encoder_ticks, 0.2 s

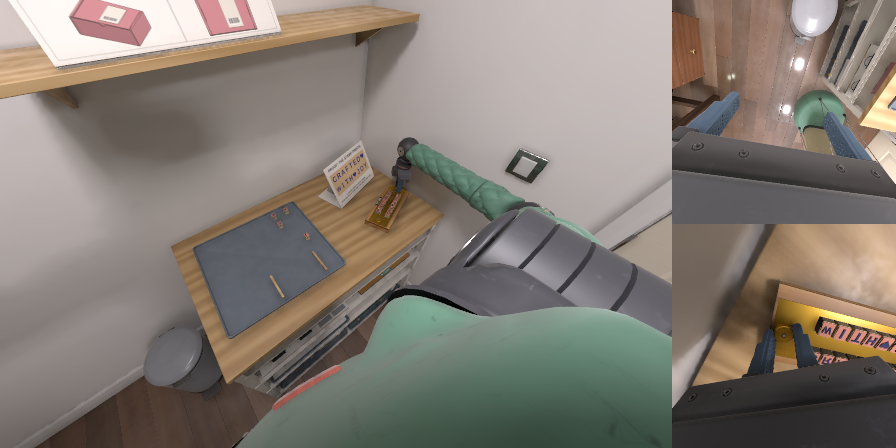R joints 1 60 1 81 60 -87 122, 602 -816 47, 0 0 -100, -76 65 0, 24. L joints -8 84 2 128 81 -88 38, 522 505 285, 0 0 -100, 0 -100 0, 110. Torso joints 826. Base. Head -38 49. Camera 118 -50 782, 51 -40 -76, -62 -78 0
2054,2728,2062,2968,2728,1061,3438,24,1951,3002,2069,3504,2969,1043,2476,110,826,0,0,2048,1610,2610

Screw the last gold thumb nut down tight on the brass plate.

2054,2728,2061,2969,2728,1060,3439,34,1951,3002,2069,3504,2969,1043,2476,110,826,0,0,2048,1611,2610
